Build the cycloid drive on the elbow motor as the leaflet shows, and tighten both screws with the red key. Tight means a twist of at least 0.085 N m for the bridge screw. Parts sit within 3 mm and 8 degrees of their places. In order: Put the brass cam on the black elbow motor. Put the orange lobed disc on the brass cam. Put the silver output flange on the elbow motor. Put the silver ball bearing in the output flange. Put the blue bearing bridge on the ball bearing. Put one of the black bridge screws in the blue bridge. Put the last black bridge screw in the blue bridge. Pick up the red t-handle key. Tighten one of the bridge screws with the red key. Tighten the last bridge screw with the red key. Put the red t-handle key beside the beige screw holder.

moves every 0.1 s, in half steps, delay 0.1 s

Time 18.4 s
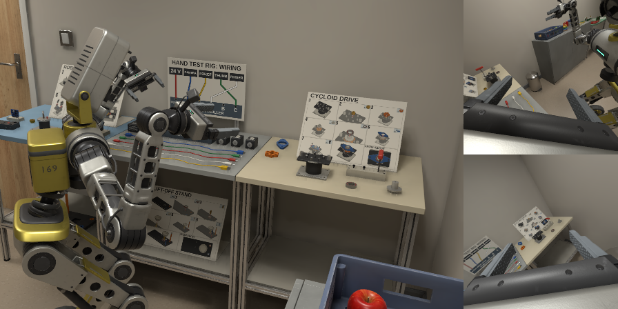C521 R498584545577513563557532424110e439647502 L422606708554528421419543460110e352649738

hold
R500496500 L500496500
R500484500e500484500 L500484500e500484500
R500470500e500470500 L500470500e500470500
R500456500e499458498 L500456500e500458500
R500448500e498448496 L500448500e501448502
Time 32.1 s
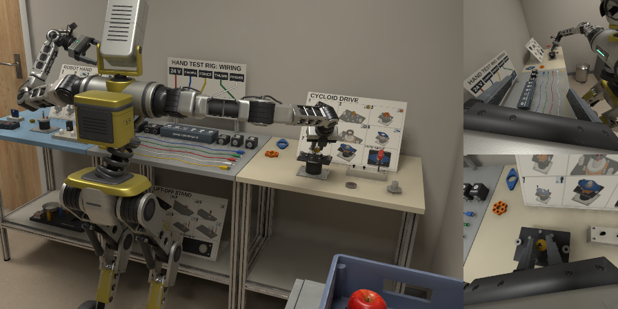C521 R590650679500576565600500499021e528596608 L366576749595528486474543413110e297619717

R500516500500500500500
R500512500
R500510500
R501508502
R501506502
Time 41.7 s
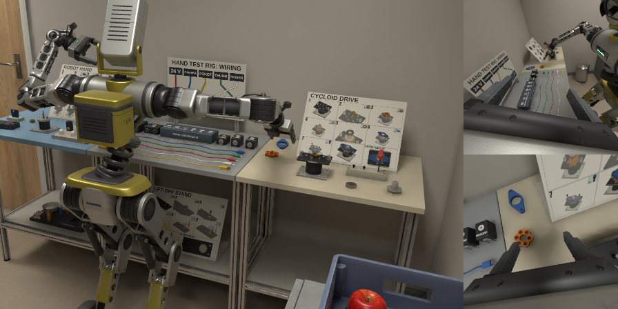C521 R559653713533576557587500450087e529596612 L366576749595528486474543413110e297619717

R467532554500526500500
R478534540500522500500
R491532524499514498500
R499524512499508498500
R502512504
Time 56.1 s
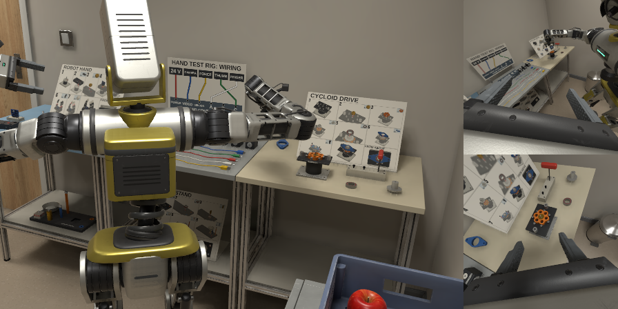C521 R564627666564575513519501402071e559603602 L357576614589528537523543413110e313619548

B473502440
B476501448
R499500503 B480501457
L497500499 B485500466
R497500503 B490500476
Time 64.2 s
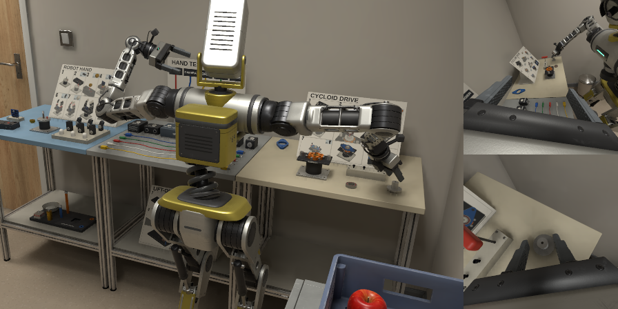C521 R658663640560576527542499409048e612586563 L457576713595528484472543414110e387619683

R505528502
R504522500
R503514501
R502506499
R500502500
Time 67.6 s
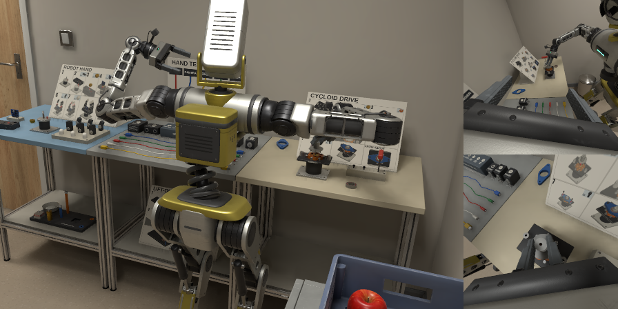C521 R588645679473576560591500541022e618598575 L457576713595528484472543414110e387619683

R502500499
hold
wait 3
R501502502499500498500
R501502502498500496500
R499504503
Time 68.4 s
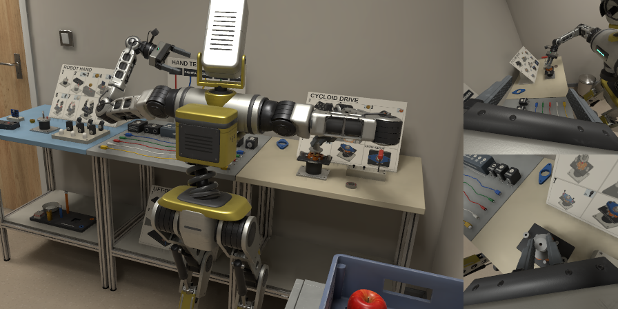C521 R589646679473576560591500542022e618598575 L457576713595528484472543414110e387619683

R498508501
R500512500
R500512500
R500512500
R500512500
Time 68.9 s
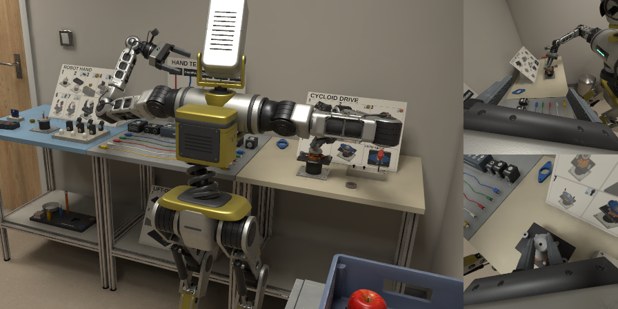C521 R588648679474576559591499542022e618599576 L457576713595528484472543414110e387619683

hold
hold
hold
R502502499
R502506499
R502508499500502500500
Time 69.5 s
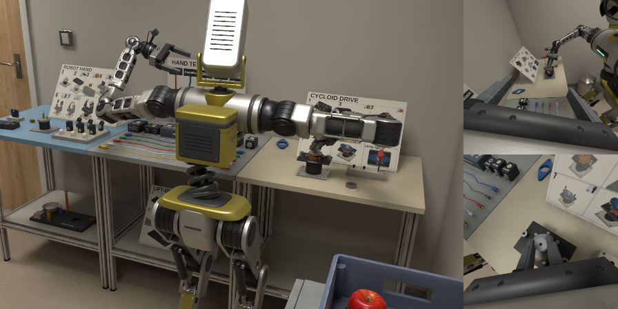C521 R588650679473576559591499542022e618600576 L457576713595528484472543414110e387619683

R500508500
hold
hold
R502504499500500500527
hold
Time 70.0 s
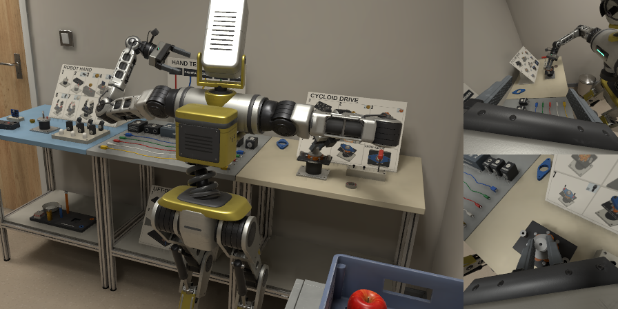C521 R588651679474576560591499541022e618600576 L457576713595528484472543414110e387619683

R500502500
hold
R501496497
R509482485
R517468469500504500516
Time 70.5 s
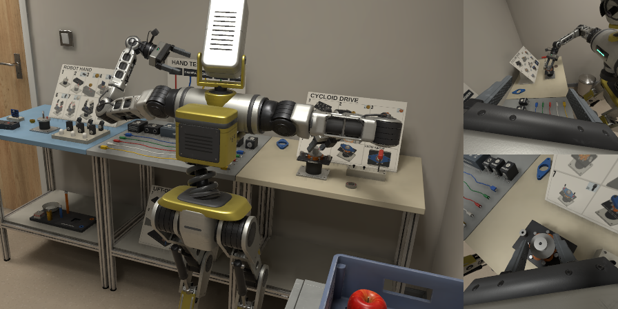C521 R589651678474576560591499541049e618599576 L457576713595528483472543414110e387619683

R535480452500518500500
R554506439500530500500
R567526429501532502500
R572536425501530502500
R572540426500530500500e465464465
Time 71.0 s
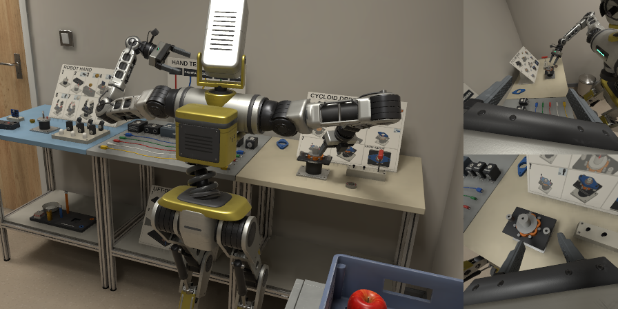C521 R602650663486575564598500521065e611579564 L457576713595528483472543414110e387619683

R570540430498530501500
R562538438500528500500
R552534449500526500500
R536530469500522500500
R522526486498516501500
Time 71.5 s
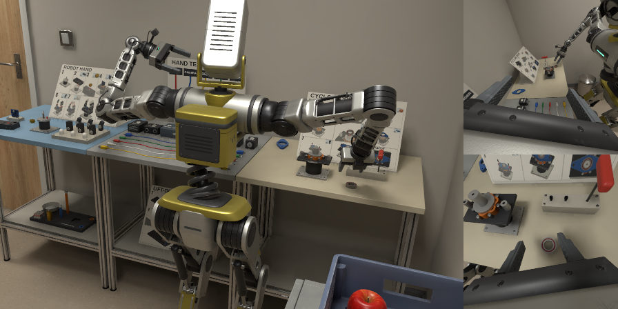C521 R618660648503575566600500496065e604573557 L457576713595528483472543414110e387619683

R509518496
hold
hold
hold
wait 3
R502512504
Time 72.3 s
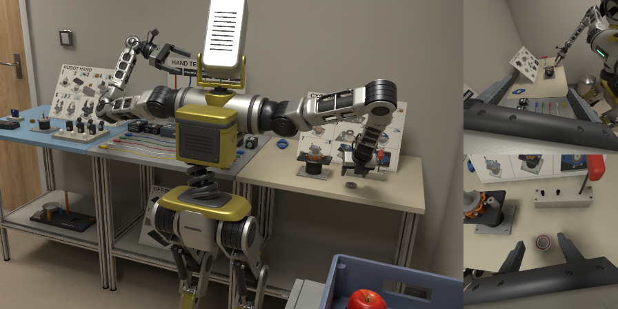C521 R620663647506576565600500491065e605571561 L457576713595528484472543414110e387619683

R501524508502500499500
R501538513
R500544515
R500538511499500498500
R502524504
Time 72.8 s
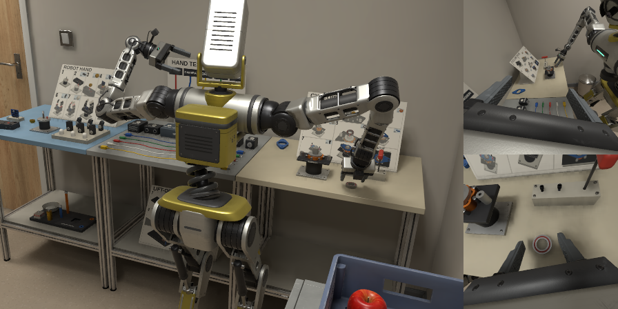C521 R620671649506575566600500491065e611571571 L457576713595528484472543414110e387619683

R503510501
R500502500
hold
R500500500500500500460
R500500500500500500460
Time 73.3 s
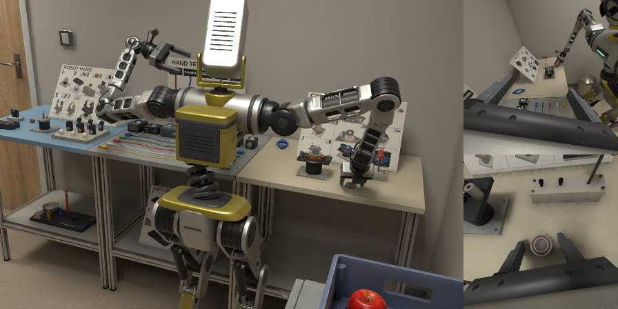C521 R620674650507575566600499491065e613572575 L457576713595528484472543414110e387619683

R500500500500500500460
R500500500500500500490
R500500500500500500490
R500500500500500500490
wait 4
R492478508500496500500
R484454514500488500500
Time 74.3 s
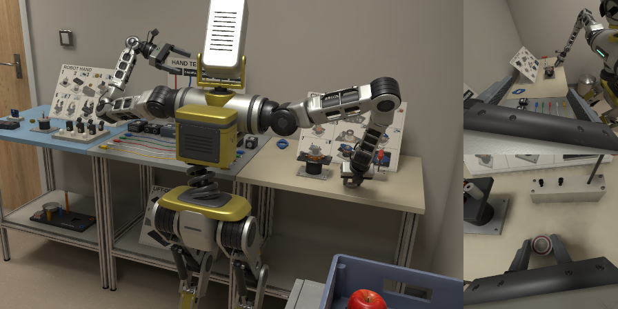C521 R620674650506575565600500491040e613572575 L457576713595528484472543414110e387619683

R470436526500482500500
R458430538501478502500e482512449
R451428548500478500500e490508472
R445428553500478500500e497502493
R444432556500478500500
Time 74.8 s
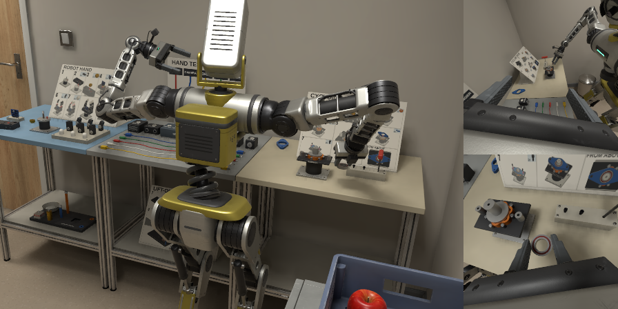C521 R610656659495575565600499509041e608571565 L457576713595528484472543414110e387619683

R440436557501478502500
R438446558501476502500
R438456558500474500500
R445476553500474500500
R454496544503476501500
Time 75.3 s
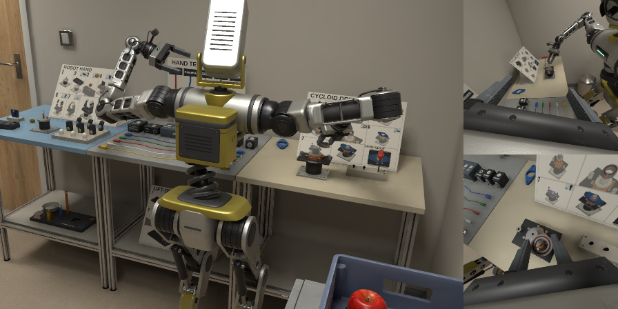C521 R594641674481576562595499531041e613578569 L457576713595528484472543414110e387619683

R469514529503482501500
R485524515500490500500
R493518505500496500500
hold
hold
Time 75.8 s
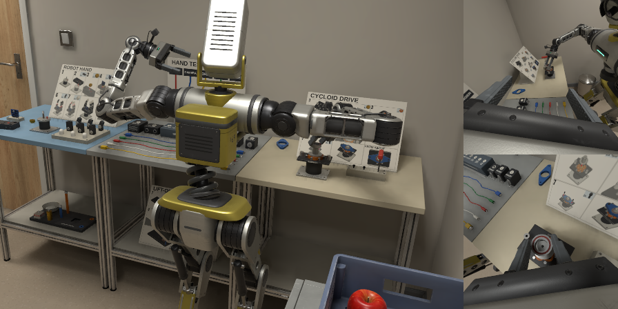C521 R588645679473575560591500541041e618598575 L457576713595528484472543414110e387619683

hold
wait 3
R502500499
R502502499499498498500
R502506499
R501506502500500500500
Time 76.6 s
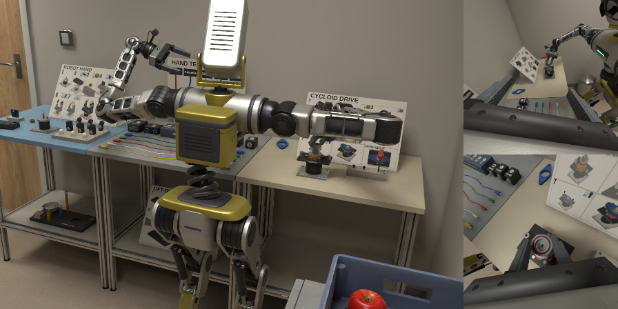C521 R588645679473576560591499542041e618598575 L457576713595528484472543414110e387619683

R499506503
R499506503
R499504498
R500504496
hold
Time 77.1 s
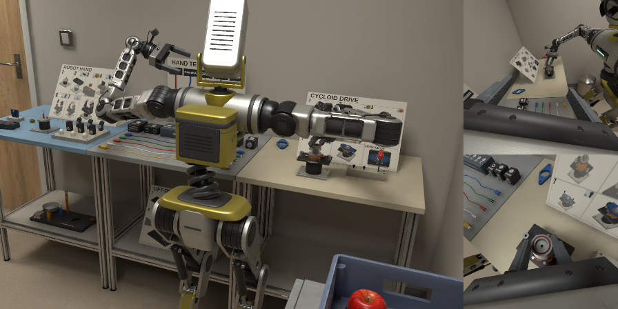C521 R588646679473575560591499541041e618599576 L457576713595528484472543414110e387619683

R504504498
R503502501
R500502500
hold
hold
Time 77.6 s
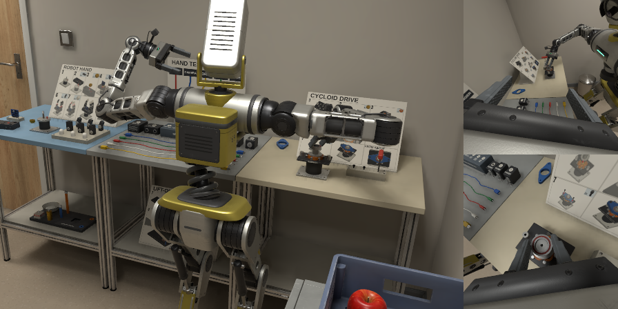C521 R589647679473576560591499542040e618598575 L457576713595528483472543414110e387619683

hold
R500506500
R498514501
R498520501
R500520500
R500518500
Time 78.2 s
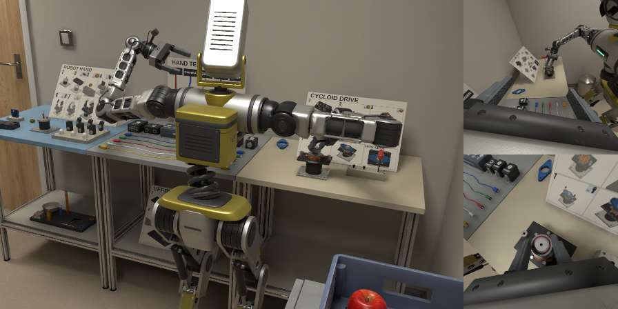C521 R588650679473576560591499542040e618600576 L457576713595528484472543414110e387619683

R500514500
R500508500
hold
hold
R500502500500500500511
hold
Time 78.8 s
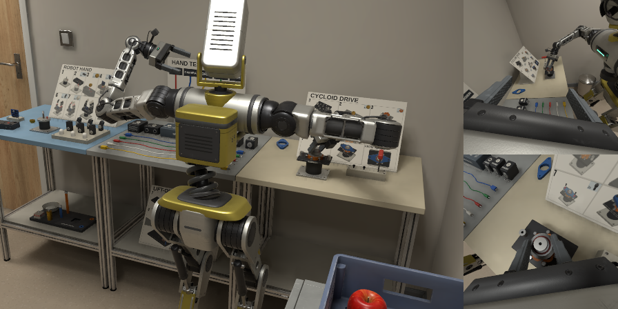C521 R588652679473575560591499542040e618601576 L457576713595528484472543414110e387619683

hold
hold
R501490493500502500500
R507474482
R505468491500508500530
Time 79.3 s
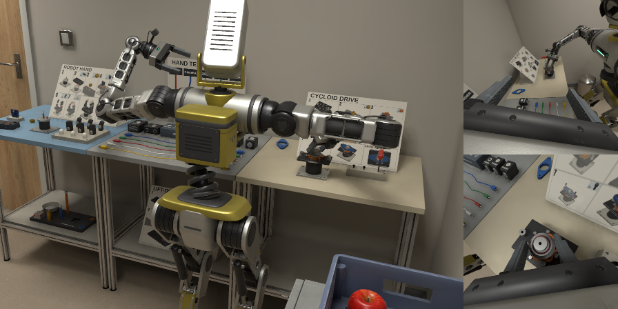C521 R588652678473575560591499541051e618599576 L457576713595528483472543414110e387619683

R493474523500516500500
R484482548503524501500e506640534
R483484565503530501500e498660571
R472480576503528501500
R465478585502526499500
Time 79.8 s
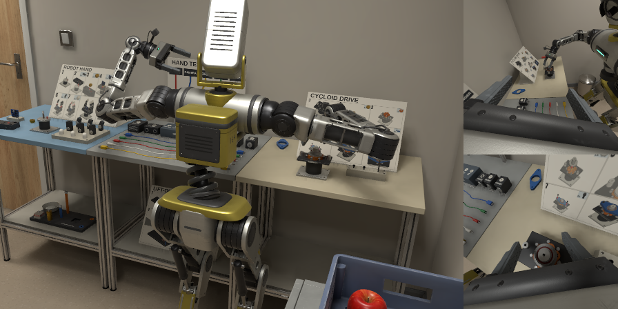C521 R587645685483575564597500526081e618615582 L457576713595528483472543414110e387619683

R464480592502526499500
R462482598503526501500
R460486598503524501500
R463492599502524499500
R466500600502524499500
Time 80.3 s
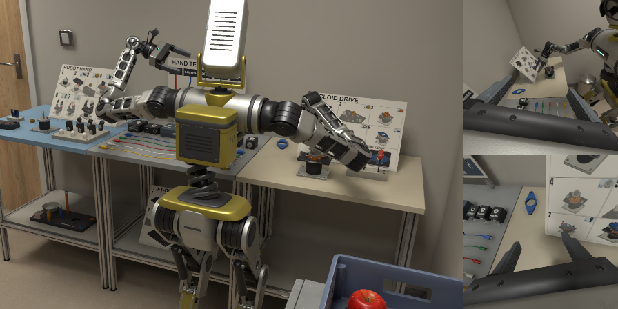C521 R577640710498573568600500502081e609634618 L457576713595528484472543414110e387619683

R467508600502522499500
R472518600502522499500
R476526598504524500500
R479538597504524500500e448482566
R486548592502522499500e463462560
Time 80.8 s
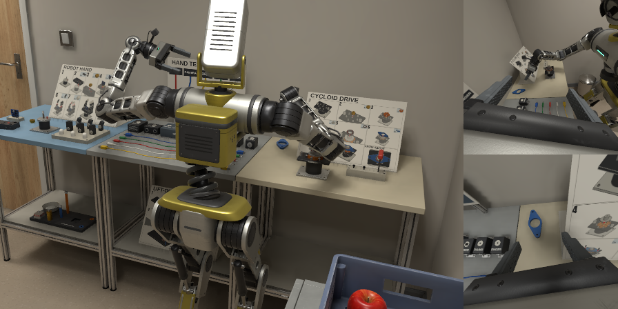C521 R568642737514572568598500480081e593635644 L457576713595528484472543414110e387619683

R494558586502520499500e467456554
R501562576503518501500e466464546
R505560561503516501500e466470537
R508556542503512501500e472478530
R508548527503508501500e481486517
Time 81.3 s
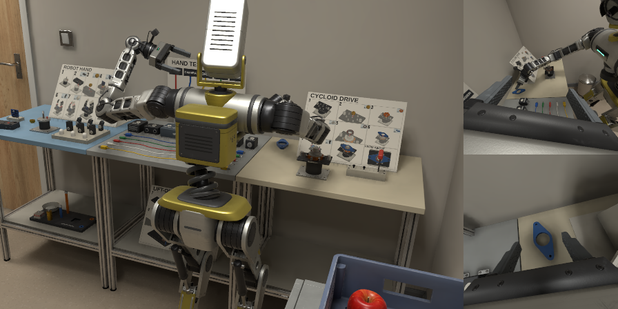C521 R565656758527571565593499462081e582625658 L457576713595528484472543414110e387619683

R507536516501504502500e487492510
R505518507e495496504
R503506501
hold
hold
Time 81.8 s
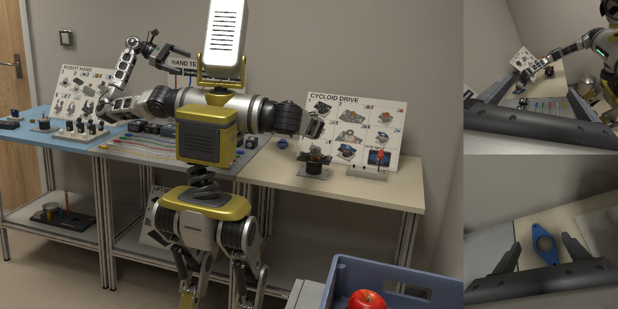C521 R566663763529571565591500459081e579622661 L457576713595528483472543414110e387619683

hold
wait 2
R502514504e497496503
R505528507e494494507
R507540510e487502506
R507546510
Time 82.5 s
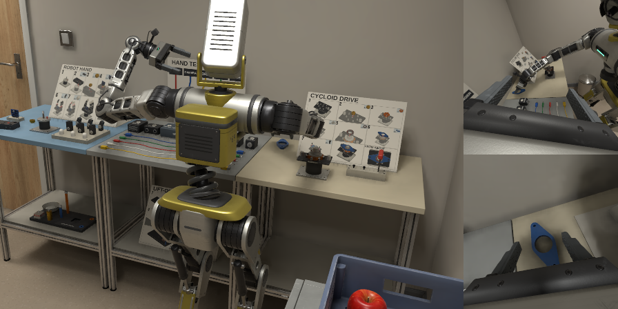C521 R567666763529571565591500459081e579622662 L457576713595528484472543414110e387619683

R505538507
R502524504499500498500
R501510502
hold
hold
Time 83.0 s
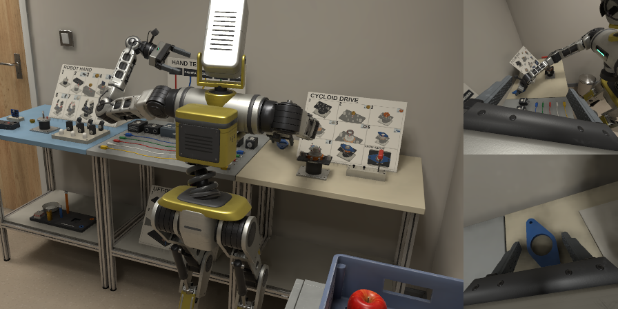C521 R568674765529571564591500459081e575624662 L457576713595528484472543414110e387619682

R500500500500500500460
R500500500500500500460
R500500500500500500460
R500500500500500500490
R500500500500500500490
R500500500500500500490
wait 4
R495484485500496500500
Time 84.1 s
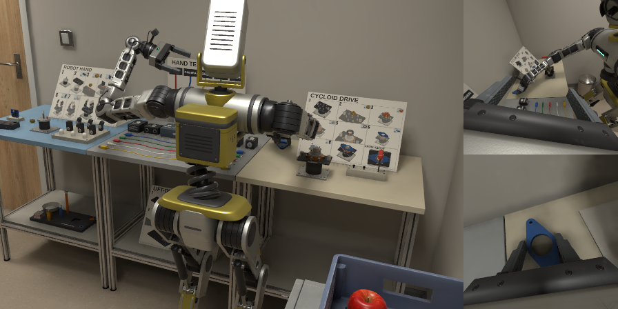C521 R568674765529571564591500459057e575624662 L457576713595528484472543414110e387619683

R491466465500490500500
R490456437501482502500
R484456415501476502500
R486458404500474500500
R487458401498472501500
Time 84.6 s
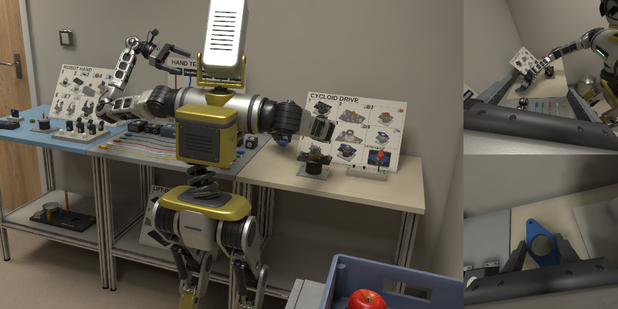C521 R566666753521570568595500470057e591623653 L457576713595528483472543414110e387619683

R493460400498472501500
R497460399498472501500e568474422
R499462398500472500500e562468418
R501462399500472500500
R505464397498472501500
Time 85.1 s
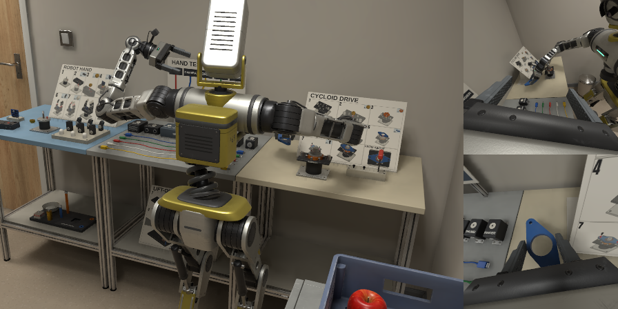C521 R564655726504570571600500495057e610618633 L457576713595528483472543414110e387619683

R509464397498470501500
R514466398500468500500
R518468398500466500500
R524470400500464500500
R527472403500464500500
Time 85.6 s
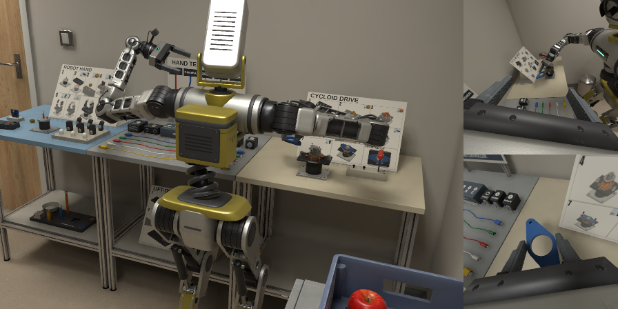C521 R568647699484571569597500523057e621609604 L457576713595528483472543414110e387619683

R531476412500462500500
R534482424498462501500
R538488442500462500500
R539492459501462502500
R540500478501462502500
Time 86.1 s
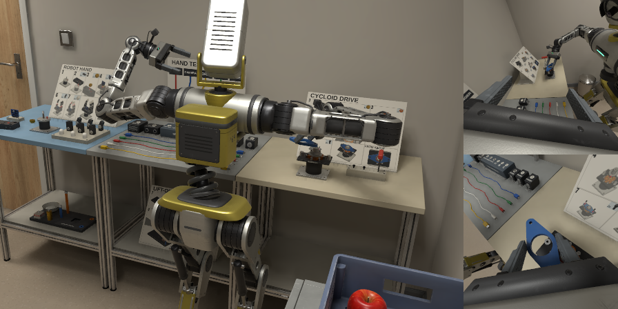C521 R576642677463571559584500554057e618598576 L457576713595528483472543414110e387619683

R543508494500462500500
R541514515500464500500
R536520528500468500500
R522528521500480500500
R508532508
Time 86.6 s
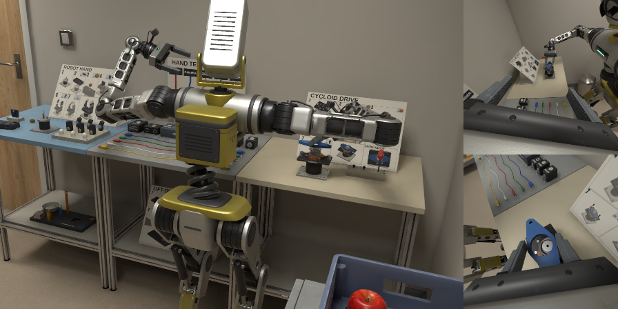C521 R587644677444571543562500579057e620601581 L457576713595528484472543414110e387619683

R502522499
hold
R501500502502500499500
hold
hold
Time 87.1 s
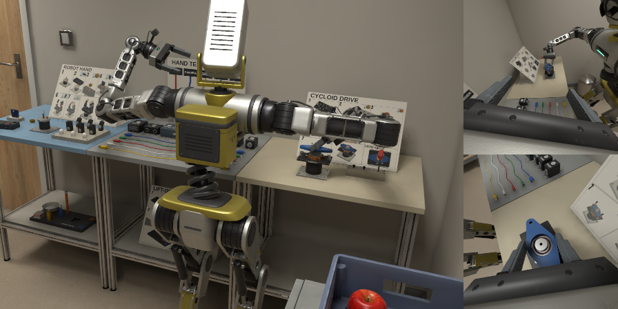C521 R588649678443571542559500580057e620602583 L457576713595528484472543414110e387619683

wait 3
R500502500
R500504500
R500506500
R498504501
R496504502
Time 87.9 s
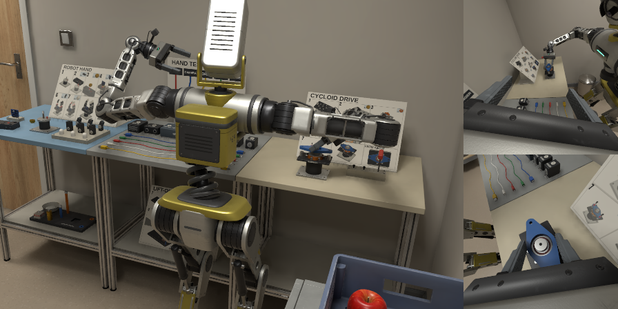C521 R588649678443571542559500581057e620602583 L457576713595528484472543414110e387619683

R499502498
R500502496
R504502498
hold
R501500502
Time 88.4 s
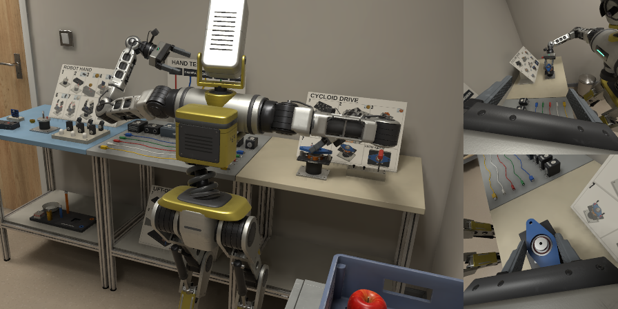C521 R588650678443571542559500581057e620602583 L457576713595528484472543414110e387619683

R498502501
hold
hold
hold
R500504500499500498500
R500508500
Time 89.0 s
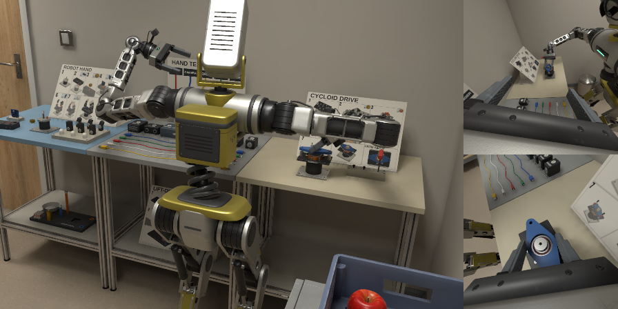C521 R588650678443571542559500580057e620602583 L457576713595528484472543414110e387619683

R498510501
R500510500
hold
hold
R500502500500500500512
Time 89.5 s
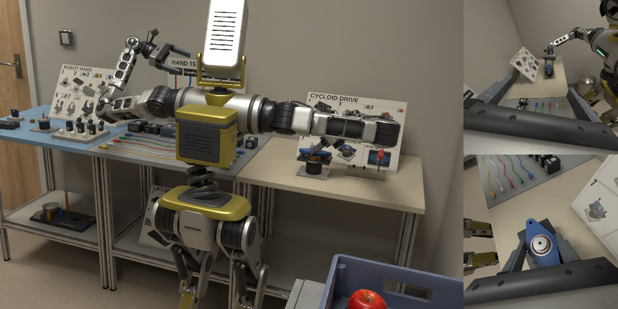C521 R588652678444571542559499581057e620603584 L457576713595528484472543414110e387619683

hold
hold
hold
R501496497
R515482489497498499500
R533466481496498495460
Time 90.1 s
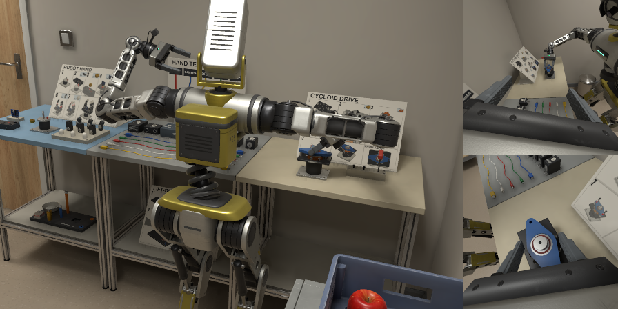C521 R588652678444571542559500581069e620603584 L457576713595528483472543414110e387619683

R551466482489498485460
R564478487482496475463
R576494495478494470500
R588508496477496468500e509498540
R594518500477496468500
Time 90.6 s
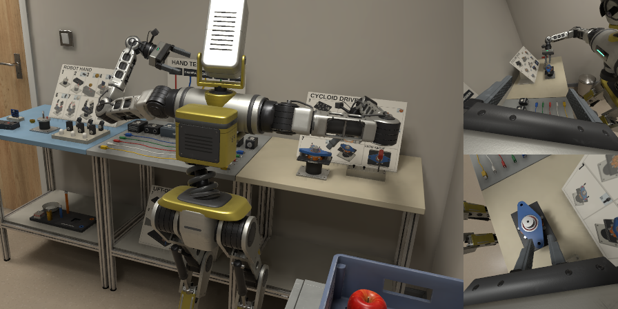C521 R604646675457585530556500583028e620601585 L457576713595528484472543414110e387619683

R597526501477494468500
R596534504479494468500
R593534503479494468500
R582532503479494468500
R571530502481496467500
